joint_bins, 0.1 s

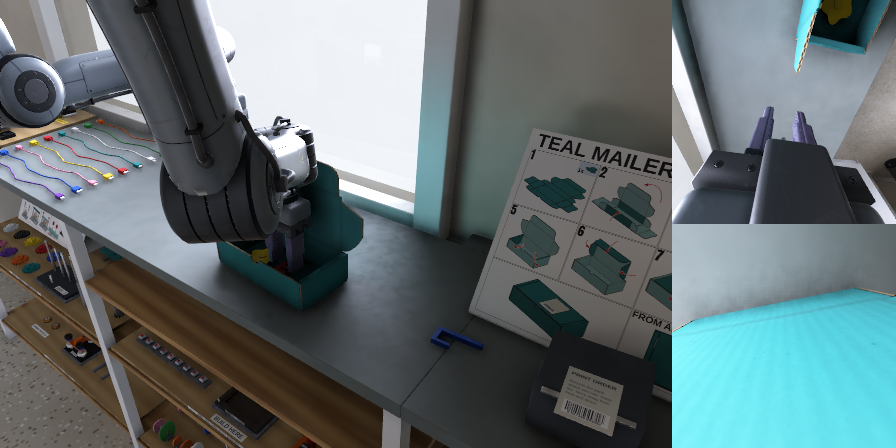R joints 9 2 -34 72 -27 -77 64, 385 -32 29, 0 -1 -100, -6 -100 1, 39. L joints 10 -7 9 84 -69 -99 -33, 451 181 140, 0 0 -100, -100 6 0, 30. Torso joints 709. Base. Camera -153 -593 565, 66 54 -52, 63 -78 -2

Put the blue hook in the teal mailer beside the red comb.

121 126 139 144 121 115 125 107 128 128 128 128 128 128 128 81 128 128 128 128
